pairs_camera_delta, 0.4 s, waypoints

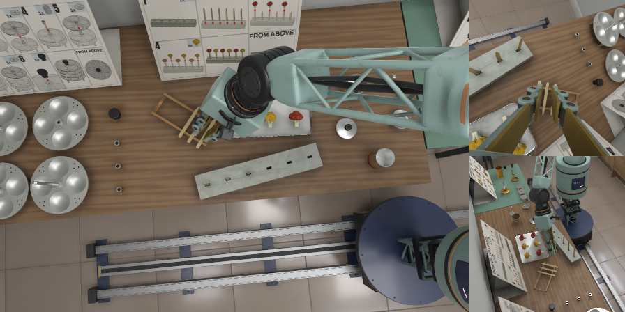R -78 -65 854, -41 21 89, -82 -51 -26, 19. Base. Camera 1807, 0 -13 -99

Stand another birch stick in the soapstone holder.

position x=-54 y=-58 z=+80 rotation rx=-16.4 ry=+11.9 rz=-1.7 | base forward=+0 left=+0 turn_left=+0.0
